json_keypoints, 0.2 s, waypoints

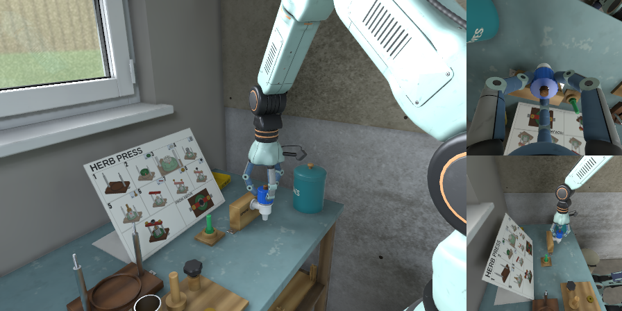R 446 -163 106, -1 1 -100, 1 100 1, 37, tips 0 -27 146, 23 13 146, -23 14 146. Base. Camera -55 407 495, 69 -63 -35, -68 -74 -2
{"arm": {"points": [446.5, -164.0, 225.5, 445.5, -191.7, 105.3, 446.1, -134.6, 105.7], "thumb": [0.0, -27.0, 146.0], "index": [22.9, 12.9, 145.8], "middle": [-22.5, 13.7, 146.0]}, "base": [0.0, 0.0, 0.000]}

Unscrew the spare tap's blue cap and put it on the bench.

{"arm": {"points": [446.7, -164.5, 227.4, 455.3, -182.9, 107.2, 435.9, -145.3, 107.5], "thumb": [0.0, -8.6, 138.3], "index": [1.8, -1.8, 133.7], "middle": [0.3, -0.2, 133.6]}}
